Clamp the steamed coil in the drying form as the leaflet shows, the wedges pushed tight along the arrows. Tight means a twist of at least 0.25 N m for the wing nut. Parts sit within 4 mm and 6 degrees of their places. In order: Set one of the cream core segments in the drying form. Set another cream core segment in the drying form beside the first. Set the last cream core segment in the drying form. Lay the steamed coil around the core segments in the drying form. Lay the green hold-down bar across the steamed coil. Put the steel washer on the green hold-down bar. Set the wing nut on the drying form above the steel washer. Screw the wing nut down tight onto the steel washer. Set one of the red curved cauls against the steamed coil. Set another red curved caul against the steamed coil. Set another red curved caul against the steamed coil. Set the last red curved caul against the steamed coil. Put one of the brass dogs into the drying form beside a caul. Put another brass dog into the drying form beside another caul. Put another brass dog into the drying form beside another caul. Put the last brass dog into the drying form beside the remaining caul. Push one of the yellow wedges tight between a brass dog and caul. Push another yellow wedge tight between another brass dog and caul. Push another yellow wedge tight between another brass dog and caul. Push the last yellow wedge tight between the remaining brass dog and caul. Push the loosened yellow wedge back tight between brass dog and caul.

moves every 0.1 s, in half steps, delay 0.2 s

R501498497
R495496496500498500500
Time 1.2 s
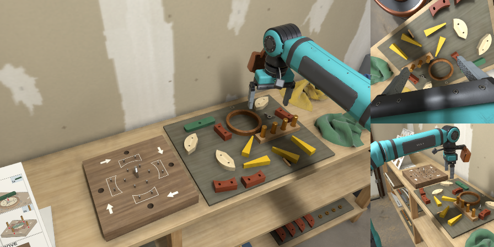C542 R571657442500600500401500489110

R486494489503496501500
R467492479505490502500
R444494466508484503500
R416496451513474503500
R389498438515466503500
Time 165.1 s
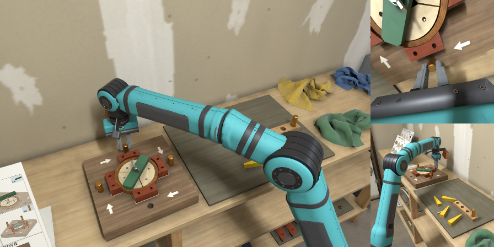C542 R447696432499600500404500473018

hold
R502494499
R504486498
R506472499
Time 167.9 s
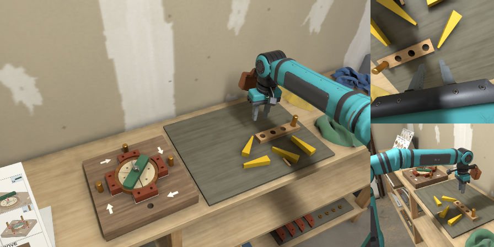C542 R576688463499600500404499473033

R645498533
R622498527
R587500520
R557502515
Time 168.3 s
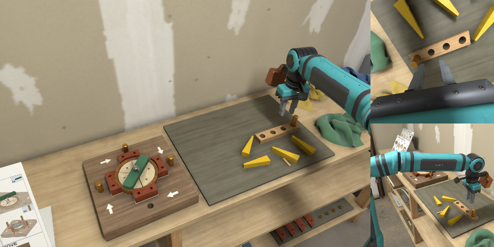C542 R602688469499600500404499474033

R531502509
hold
hold
R499498498
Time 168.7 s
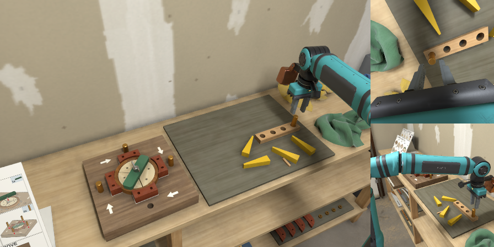C542 R612688471499600500404499473033

hold
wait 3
R497498499
hold
hold
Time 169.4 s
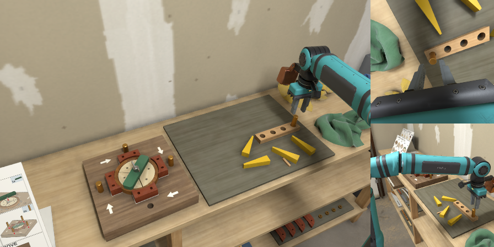C542 R612688471500600500404500473033

hold
R501498497
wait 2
R499502498
R499508498
R499518498
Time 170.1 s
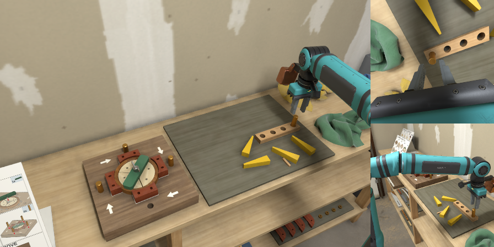C542 R612688471500600500404500473033

R501526497
R501532497
R501534497
R499528498
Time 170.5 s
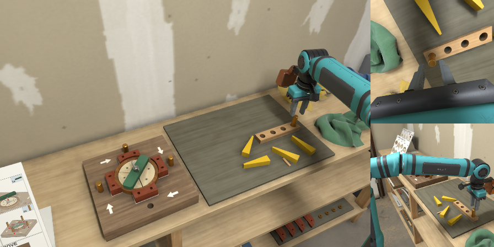C542 R612691471500600500404500473033

R501518497
R499508498
hold
hold
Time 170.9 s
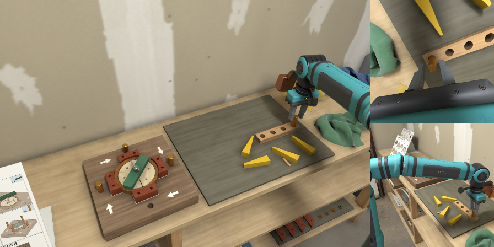C542 R612696471500600500404500473033

R501498497500500500467
hold
hold
hold
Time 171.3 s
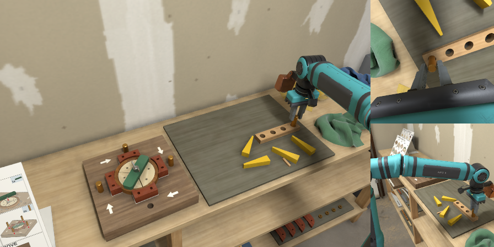C542 R612697471500600500404500473025

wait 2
R500486500
R499470498
R496440497
R491416491
R473404478
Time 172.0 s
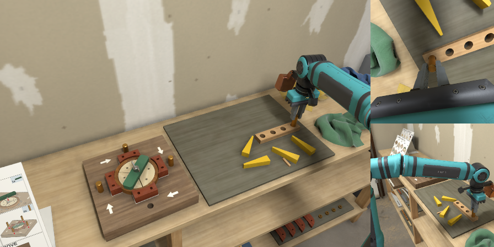C542 R612696471500600500404500473018

R451406462
R421428442
R394452426
R374476412
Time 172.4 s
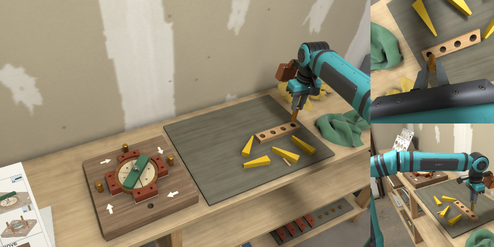C542 R608681469500600500404500473018

R360490403500500500500
R352496396
R351498395
R351498395
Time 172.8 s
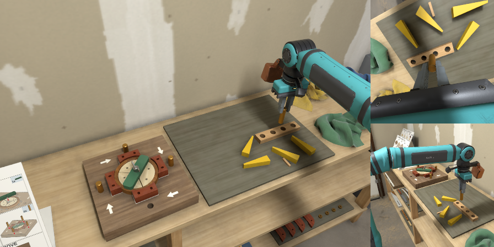C542 R589676456500600500404500473018

R351498395
R351498395
R351498395
R351498395
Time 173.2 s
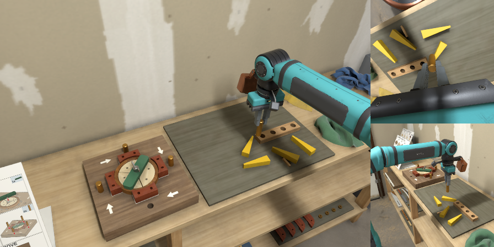C542 R565676439501600501404501473018

R349498395
R349498395
R349500395
R351500395
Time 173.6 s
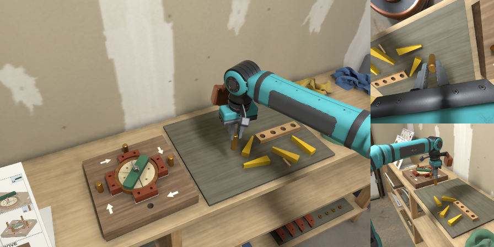C542 R540675421501600501404501473018

R351498395
R351498395
R349498395
R352498396
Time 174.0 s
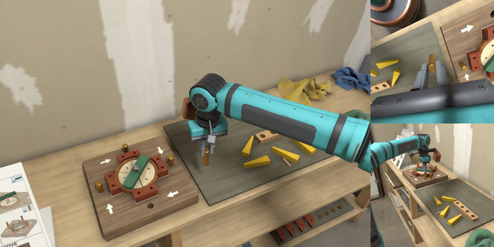C542 R518676406501600501404501473018

R357498401
R375502409
R394508424
R424526445
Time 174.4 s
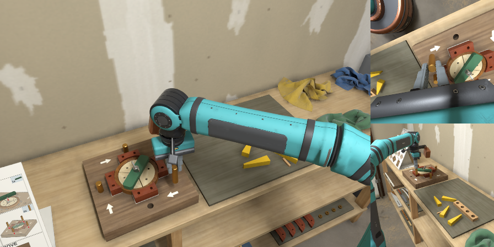C542 R490675387501600501404501473018

R450540465
R475544482
R491536491
R498520496
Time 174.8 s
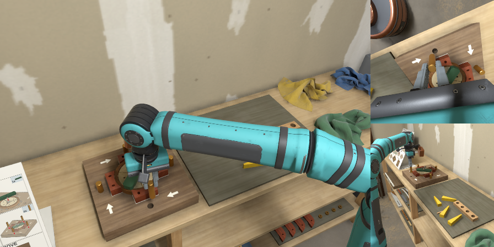C542 R475679377500600500404501473018

R502508499
hold
hold
hold
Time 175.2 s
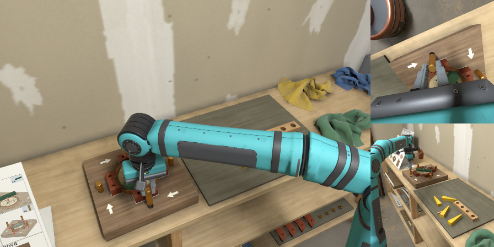C542 R474684376500600500404500473018

hold
hold
R504496498
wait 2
R504500500
R503506501
R503514501
R502520499
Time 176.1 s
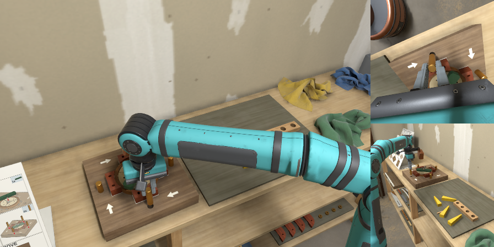C542 R474684376500600500404500473018

R504524498
R504524498
R504524498
R502526499
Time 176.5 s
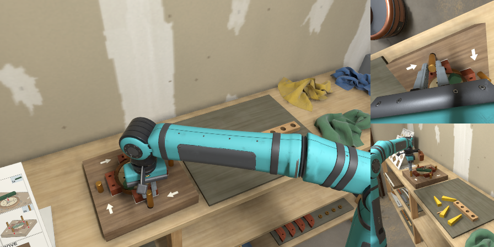C542 R474689376500600500404500473018

R504530498
R504526498
R504520498
R504514498
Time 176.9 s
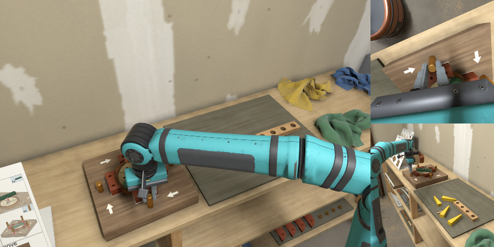C542 R474693376500600500404500473018

R504508498
hold
hold
hold
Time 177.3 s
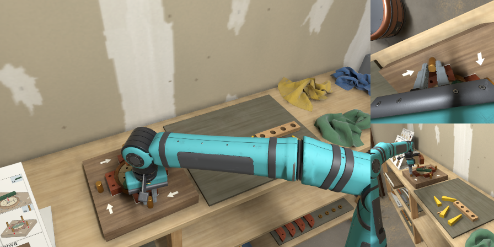C542 R474696376500600500404500473018

R504498500500500500510
R504498500500500500509
hold
hold
R501492497
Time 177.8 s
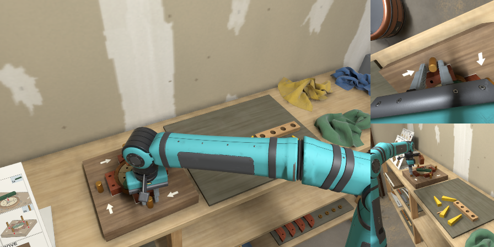C542 R474696376500600500404500473027

R501482497
R507466501
R516452505
R537452515
